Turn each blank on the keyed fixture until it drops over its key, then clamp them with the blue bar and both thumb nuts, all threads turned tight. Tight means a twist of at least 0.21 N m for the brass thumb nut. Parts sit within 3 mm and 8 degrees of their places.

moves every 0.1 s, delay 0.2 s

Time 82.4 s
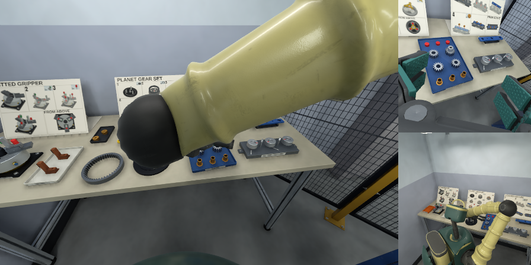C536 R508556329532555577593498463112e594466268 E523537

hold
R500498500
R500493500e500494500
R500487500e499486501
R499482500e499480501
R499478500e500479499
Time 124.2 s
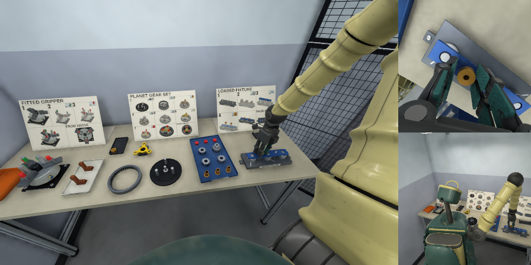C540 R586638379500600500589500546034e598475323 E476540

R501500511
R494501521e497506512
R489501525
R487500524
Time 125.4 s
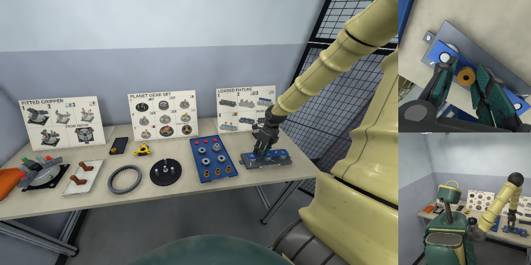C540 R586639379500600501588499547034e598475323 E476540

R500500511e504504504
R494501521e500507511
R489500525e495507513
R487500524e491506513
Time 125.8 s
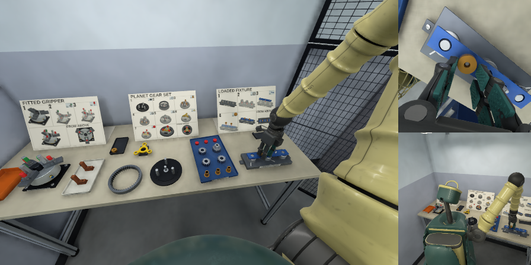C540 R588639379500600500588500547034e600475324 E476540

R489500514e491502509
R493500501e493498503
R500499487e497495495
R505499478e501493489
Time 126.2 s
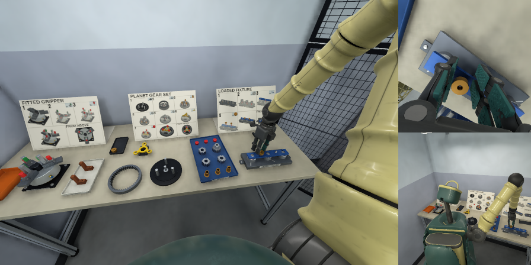C540 R583639387500600499589500547033e597478328 E476540

R509499474e505493487
R511499475e508495487
R510499484e509498491
R506499497e508502497
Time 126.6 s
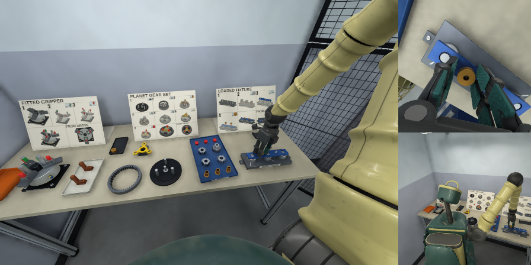C540 R586639379500600501588499547034e598475323 E476540

R500500511e505505504
R495501520e501507510
R496500516e499505508
Re498501503
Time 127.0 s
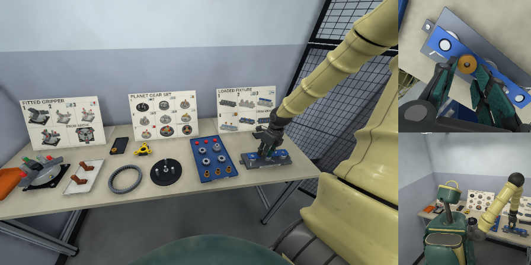C540 R588639380500600500588500547034e600476325 E476540

hold
hold
hold
R495500511
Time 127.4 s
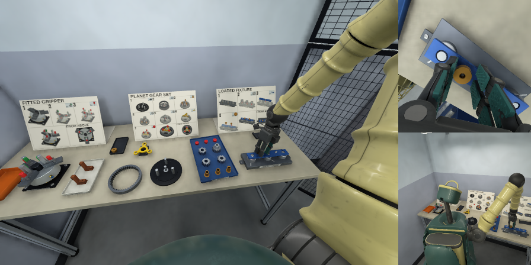C540 R587639382499600499588501547034e600477325 E476540

R489500519
R489500514
R493500502
R499499487
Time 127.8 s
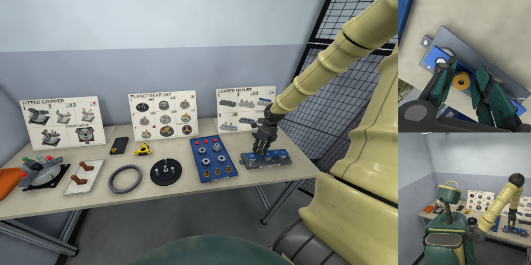C540 R584639386500600499588501547033e599478328 E476540

R505498477e498492490
R509499473e502492487
R511499475e507494487
R510499485e508498492
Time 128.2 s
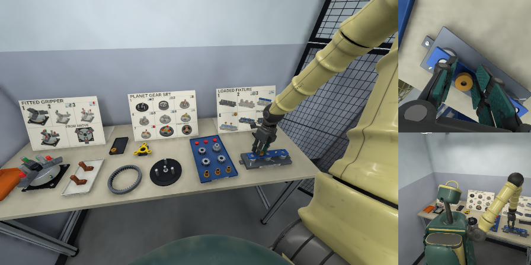C540 R584639382500600500588500547035e597476326 E476540

R506499497
R500500511
R494501521
R489501525
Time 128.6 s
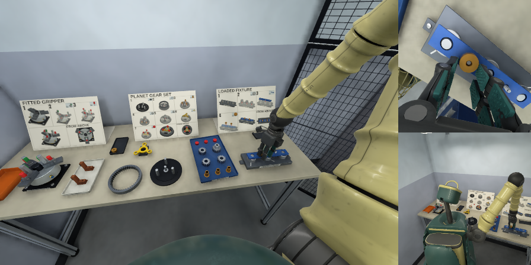C540 R589639377500600500589500547033e600475323 E476540

R487500524
R489500514e489502509
R493500501e490498503
R499499487e496495495
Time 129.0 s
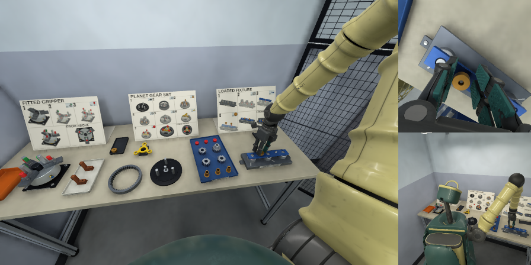C540 R584639386500600499588501547033e599478328 E476540

R505499478e501493490
R510499473e505493487
R511499474e508494487
R509499485e509498491
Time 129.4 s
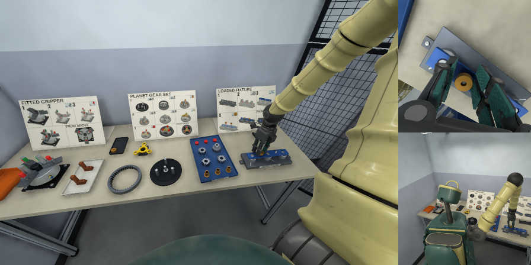C540 R585639381500600500588500547034e597475325 E476540

R506499498e507501497
R501499511e504504504
R494500521e500507510
R489500526e495507513
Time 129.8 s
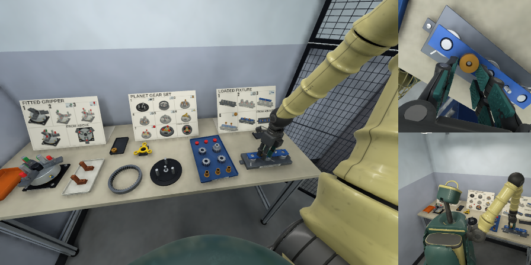C540 R589639377500600500589500547033e600475323 E476540

R487500524e491506513
R489500515e491502509
R493500503e494499503
R502499489e499496495
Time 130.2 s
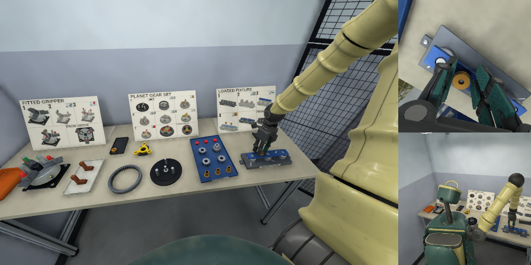C540 R584639386500600499588501547034e598478328 E476540

R509498481e504494489
R507498486e505496492
Re502499497
R500501500
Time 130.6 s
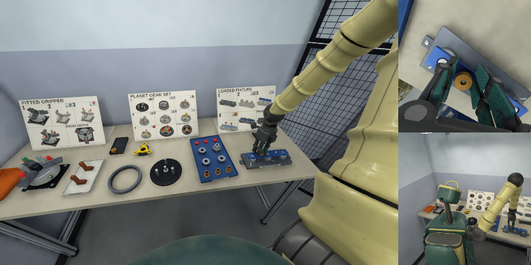C540 R585639382500600500589500546033e598476326 E476540

R501500500500500500467
R501499499
hold
hold
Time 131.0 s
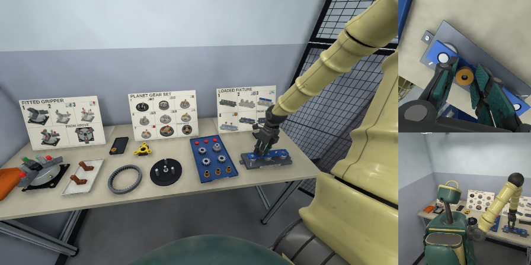C540 R586639382500600500589500546028e599476325 E476540

hold
hold
hold
R500499499499520500500
R500499499499541499500e469492509
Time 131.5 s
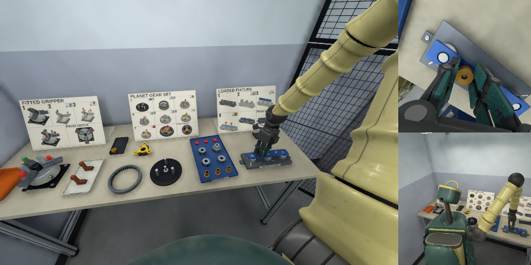C540 R586639382500600500589500546027e599476325 E476540

R499499500500548499500
R499499500500548499500
R500499500500548499500e479496506
R499499500500548499500e491499503
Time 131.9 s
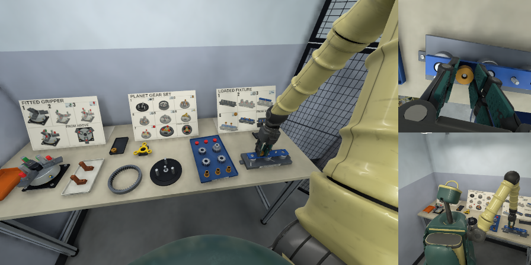C540 R586639382500600500599500483027e588474329 E476540

R499499500500548499500e495499501
R499499501500548499500e496500501
R499499500499547499500e499500500
R499499500500547499500e499500501
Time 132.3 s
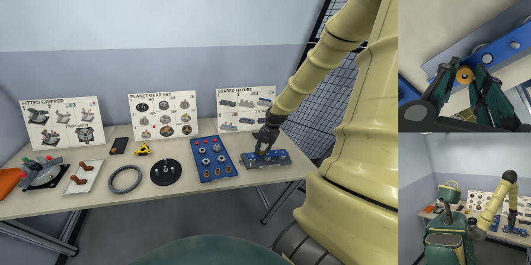C540 R586639382500600500570500429028e585474329 E476540

R498499500500547499500e500500500
R499499500500547500500e499500500
R500500500500547500500e501500499
R501499500500547499500e499500500
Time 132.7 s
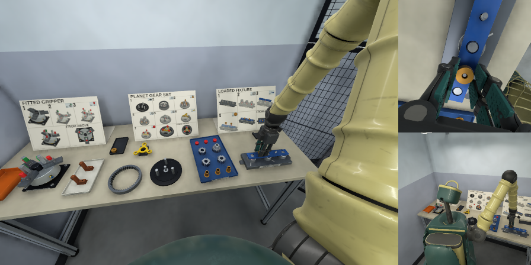C540 R586639382500600500507500400028e585474330 E476540

R500499500500547499500e499500500
R499499500500548500500e499500501
R500500500500548500500e493499502
R500500500499548499500
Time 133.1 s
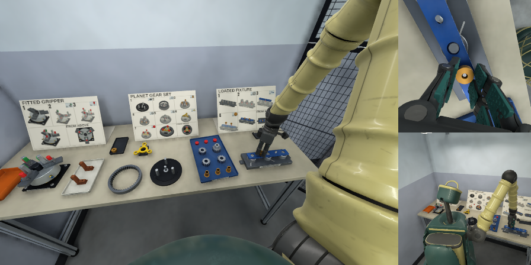C540 R586639382500600500433500426028e585473329 E476540

R499500500499541499500
R499499500500522500500
hold
R500499500500502500500
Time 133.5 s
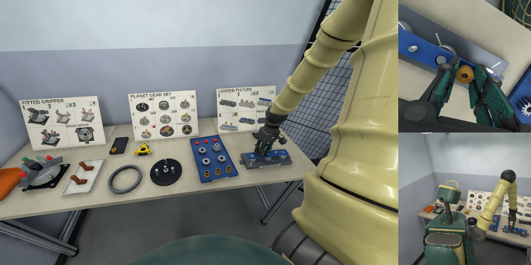C540 R586639381500600500404500471027e583473330 E476540

hold
hold
R500499500500501500519
hold
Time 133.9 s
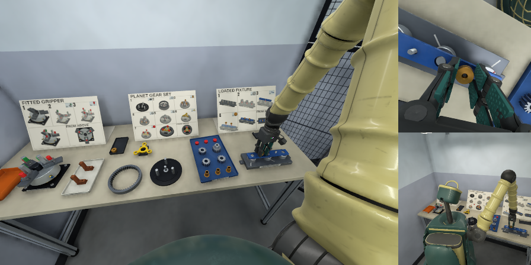C540 R586639382500600500404500472027e583473330 E476540

hold
hold
R499494500
R498481500501499500500
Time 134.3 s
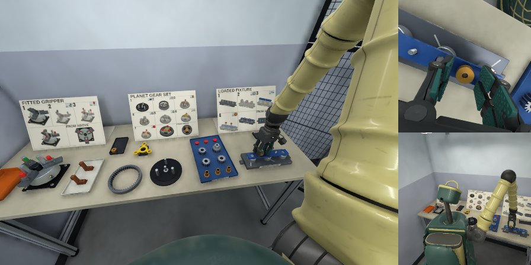C540 R586639382500600499404500473046e583473330 E476540

R495472502502497499500
R487473507503492499500
R475480515505484498500
R463486525509475496500
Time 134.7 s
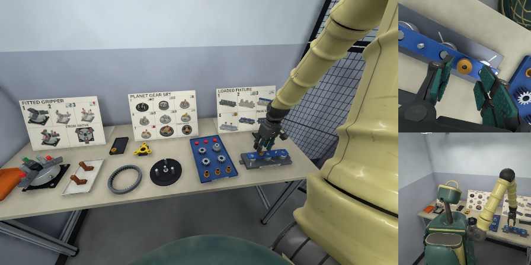C540 R583629384501600503406501467046e581468323 E476540

R454489532511468495500
R450489533512466495500
R450490533513467494503
R450491534513467493500
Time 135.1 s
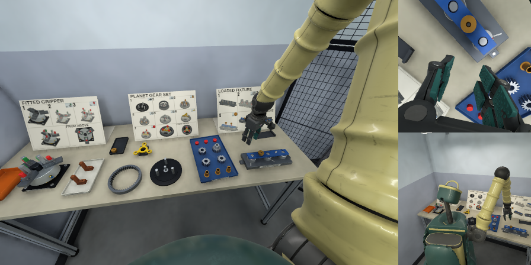C540 R565623396503598518430515431046e570465322 E476540

R449491534513467492500
R449490534514467492500
R448490533513467491500
R447491530513467490500
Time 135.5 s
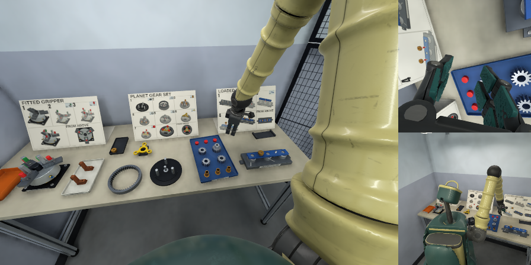C540 R545620409502593536468535412049e555465324 E476540

R446492526511468489503
R443494520509468489500
R442497513507469489500
R441499508505469488500
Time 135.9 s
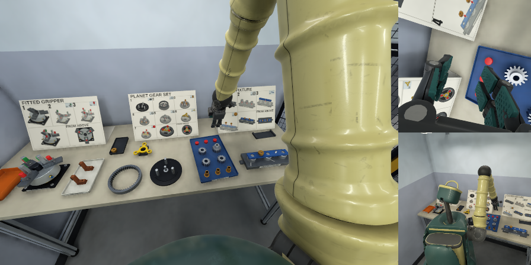C540 R521616421495586550520550416052e534467325 E476540

R439500506504469487500
R439499505504469487500
R440499505504470488500
R441500505505470488500
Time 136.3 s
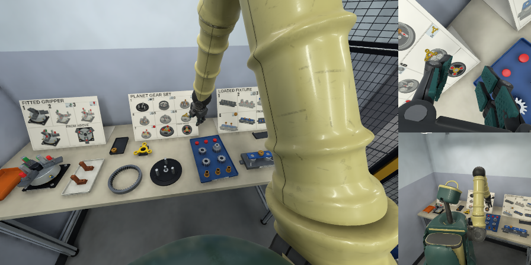C540 R494616425487585552565547440052e520470326 E476540

R440500505505470488503
R438500505506470488500
R440499505506470489500
R440500503505469489500
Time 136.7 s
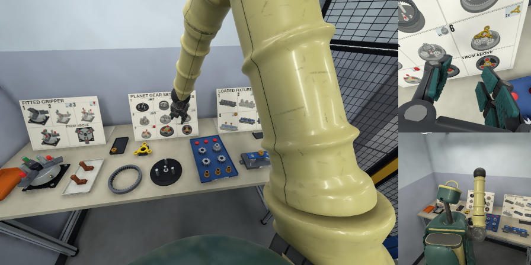C540 R464616427480584551594532485055e518476333 E476540

R441501501505469488500
R441504495503469487500
R441506487500469486500e511539539
R443507480497468485500e502542536
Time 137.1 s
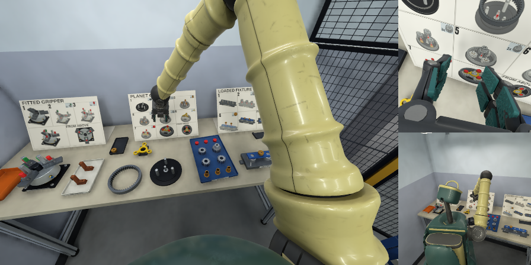C540 R440617427474585546595514527055e526484345 E476540

R446509476495467484503e491544531
R447510475494467485500e480544525
R446510475494467486500
R445509474494467486500
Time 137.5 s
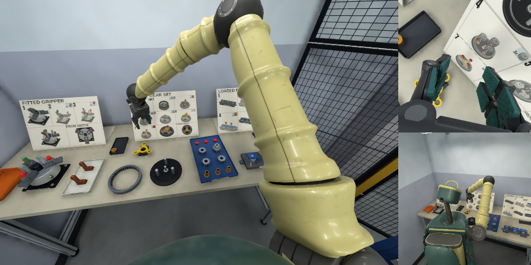C540 R416620418478593530573495569058e526502361 E476540

R446510474494467487500
R446510474493466488500
R448511476493467489500
R453515478494470491500
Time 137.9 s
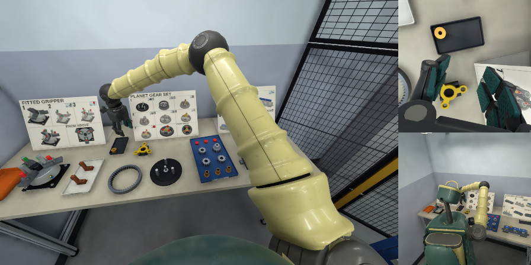C540 R389624405490599509522493597058e504527367 E476540

R464518483495477493500e454533487
R479517489497487496500e471523491
R491517495500495499500e487514497
R499520499
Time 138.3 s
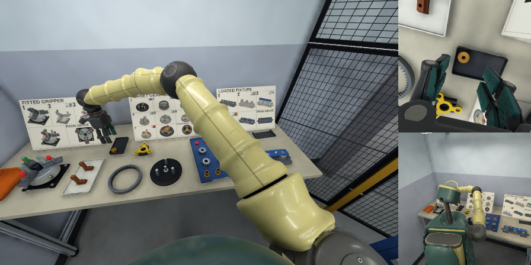C540 R373632397500600499487501599058e485542363 E476540

R500518500
R500510500500500500500
hold
R501499500
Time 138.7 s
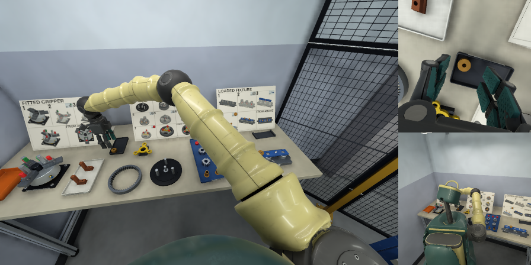C540 R373639397500600500486500599058e483546363 E476540

R502499501
R501504501500500500483
R501515500
R502523499500500500484
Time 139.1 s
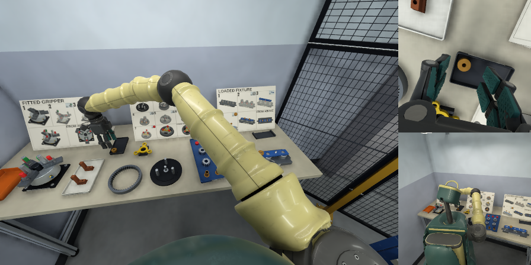C540 R373639397500600500486500599058e483546363 E476540

R501523500
R500518500
R500514499
R500510499
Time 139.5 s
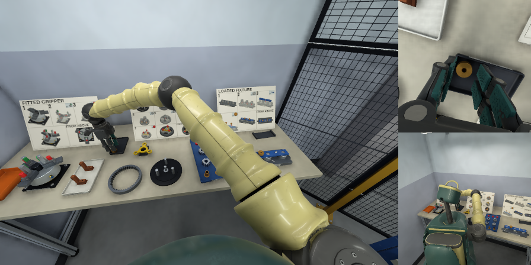C540 R373648397500600499486501599038e483551364 E476540

hold
hold
R500499500500500500475
hold
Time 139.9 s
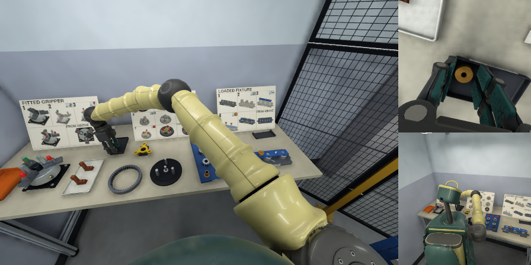C540 R373651397500600500486500599038e482553364 E476540

hold
hold
hold
hold
hold
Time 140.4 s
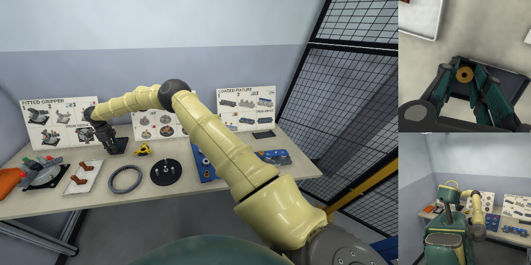C540 R373651397500600500486500599027e482553364 E476540

hold
R501501499
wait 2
R500501499500500500500
hold
R500499499
R500482500
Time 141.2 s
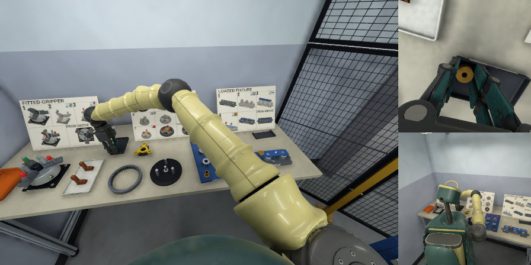C540 R373651397500600500486500599027e482553365 E476540

R501460501
R506448503502498502500e515465500
R514452506504495504500e526461503
R528464512508489507500e545461511
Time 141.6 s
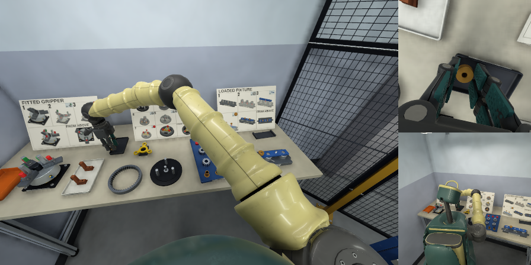C540 R374643397500600500486500599027e484548364 E476540

R541476519512483510500e563462516
R551484524516480511500e571462514
R556488525520480510500
R556490525523480507500
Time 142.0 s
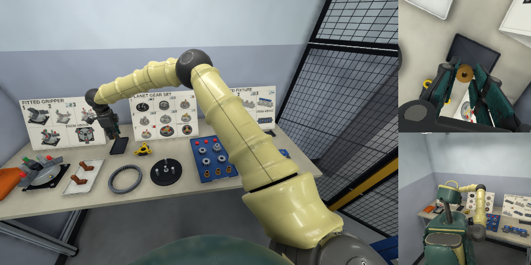C540 R385627403488599512470485594027e503530368 E476540

R555490524524481504500
R552491523524483501500
R546491520522486499500e529469486
R543492519521488497500
